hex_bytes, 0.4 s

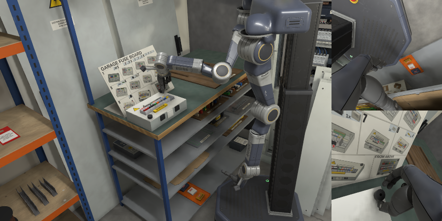R -87 676 1425, 0 100 0, -3 0 100, 34, tips 15 21 125, 23 70 125, 7 71 125, -10 40 66, -21 39 60. L 232 1104 1114, -59 38 72, -49 -87 5, 96, tips 15 12 123, 21 -106 124, 4 -106 125, -13 -107 122, -28 -104 102. Base. Camera 1616, -5 50 87, 99 10 0

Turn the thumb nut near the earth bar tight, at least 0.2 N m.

970743808800800800A6F80F80F7F7800800800800800800800800800800800800804801804800800800000800800800800800800800800800800800800800800800800800800
